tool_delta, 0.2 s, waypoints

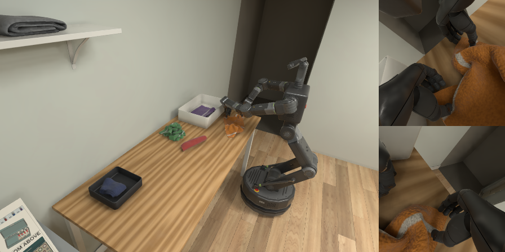R 592 1027 2041, 0 100 3, 10 -3 99, 40, tips 15 19 125, 21 74 125, 4 74 125, -12 75 122, -28 76 109. L 443 1024 2010, 0 100 0, -52 0 -86, 38, tips 15 -20 124, 21 -73 125, 4 -74 125, -12 -74 122, -28 -76 109. Base. Camera 1052, 2 50 86, 100 -5 0

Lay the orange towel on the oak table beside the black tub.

R500500510500500500499t500500500i500500500m500500500r500500500l500499500 L499500511500500500499t500500500i500500500m500500500r500500500l500499500 B500500500
